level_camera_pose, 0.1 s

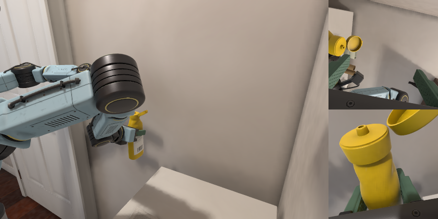R -111 364 739, 47 35 81, 86 1 -51, 43. L -155 182 744, 84 17 -51, 15 -99 -9, 110. Camera 1372, 0 34 94, 100 0 0
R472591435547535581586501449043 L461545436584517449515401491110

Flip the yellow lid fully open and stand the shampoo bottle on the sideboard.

R475591433550535579585501447031
